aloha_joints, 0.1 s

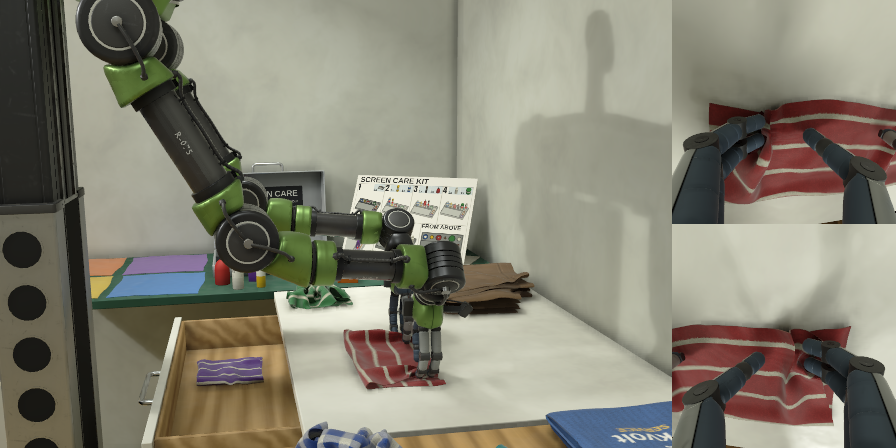R joints -3 22 62 49 -85 89, 584 -88 823, -4 15 -99, -1 -99 -15, 41, tips 0 -30 146, 12 28 146, -12 29 147. L joints -4 22 61 50 -85 89, 586 81 824, -4 -16 -99, 0 -99 16, 41, tips 0 30 145, 12 -29 146, -12 -29 147. Torso joints 699. Base. Camera 246 -1391 1326, 13 98 -17, 99 -14 -2
[-0.065, 0.392, 1.072, 0.866, -1.483, 1.558, 0.33, 0.000, 0.030, 0.145, 0.012, -0.029, 0.146, -0.012, -0.029, 0.147, -0.055, 0.380, 1.088, 0.858, -1.488, 1.561, 0.33, 0.000, -0.030, 0.146, 0.012, 0.028, 0.146, -0.012, 0.029, 0.147, 0.699, 0.000, 0.000, 0.000]

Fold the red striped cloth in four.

[-0.066, 0.398, 1.056, 0.867, -1.481, 1.555, 0.33, 0.000, 0.029, 0.145, 0.012, -0.030, 0.146, -0.012, -0.029, 0.147, -0.055, 0.385, 1.074, 0.860, -1.487, 1.561, 0.33, 0.000, -0.029, 0.146, 0.012, 0.030, 0.146, -0.012, 0.030, 0.146, 0.698, 0.000, 0.000, 0.000]
